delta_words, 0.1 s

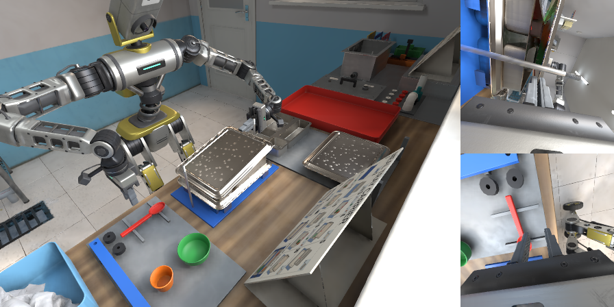R -350 561 530, 0 100 0, -74 0 67, 30. L 12 512 806, -68 11 -73, -8 -99 -8, 4. Base. Camera 1448, -4 61 79, 100 7 0

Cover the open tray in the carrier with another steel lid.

R right 0 L down 8 tipaway 0 close 4 B500500500
